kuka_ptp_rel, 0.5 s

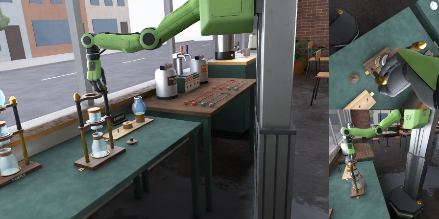R joints 55 -1 43 -98 -90, 636 -195 350, 0 -60 -80, 0 80 -60, 22, tips 14 29 124, 24 65 125, 6 69 125, -10 42 61. Torso joints 884. Base. Camera 3 1015 595, 26 -93 -28, -97 -25 -7

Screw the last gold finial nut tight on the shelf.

PTP_REL {A1 4.46, A2 2.87, A3 -9.03, A4 7.65, A5 60.05}
GRIP(6.8)
SET_thumb({thumb_x 1.4, thumb_y 0.3, thumb_z -0.7})
SET_ring({ring_x 0.0, ring_y -1.1, ring_z 1.0})
